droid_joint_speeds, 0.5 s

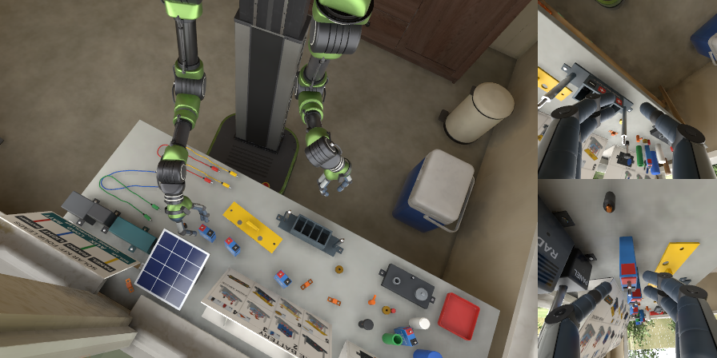R joints -14 8 93 9 -49 -143, 595 -1 874, 12 57 -81, -98 20 0, 43, tips 0 -30 145, 12 29 147, -12 30 147. L joints 20 -18 135 -46 -105 -92, 322 399 941, 21 16 -97, -49 87 3, 34, tips 0 26 146, 12 -25 147, -12 -25 147. Torso joints 657. Base. Camera 842 241 2175, -36 -5 -93, -33 94 8

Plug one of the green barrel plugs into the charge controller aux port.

[-0.01, 0.01, 0.06, -0.12, -0.11, 0.00, 0.71, 0.000, 0.007, 0.000, 0.000, -0.010, 0.000, 0.000, -0.010, 0.000, 0.00, 0.00, 0.00, 0.00, 0.00, 0.00, 0.73, 0.000, 0.000, 0.000, 0.000, 0.000, 0.000, 0.000, 0.000, 0.000, 0.000, 0.000, 0.000, 0.000]
